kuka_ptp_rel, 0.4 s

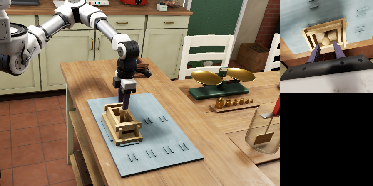R joints -36 109 90 121 73 81 -77, 610 -181 142, 0 0 -100, -12 -99 0, 44. Torso joints 627. Base. Camera 139 -1008 748, 48 72 -50, 87 -49 12

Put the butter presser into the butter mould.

PTP_REL {A1 -1.36, A2 -0.79, A3 -13.31, A4 4.02, A5 -6.40, A6 9.60, A7 -6.37}
GRIP(80.0)
